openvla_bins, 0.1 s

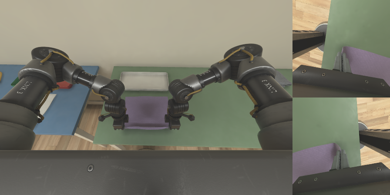R 145 176 638, 0 67 74, 1 74 -67, 2. L -141 177 637, 0 68 74, -1 -74 68, 2. Base. Head 0 57. Camera 699, 0 -54 -84

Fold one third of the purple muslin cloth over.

128 121 131 122 128 128 9 128 122 131 123 128 128 8 128 128 128 128 128
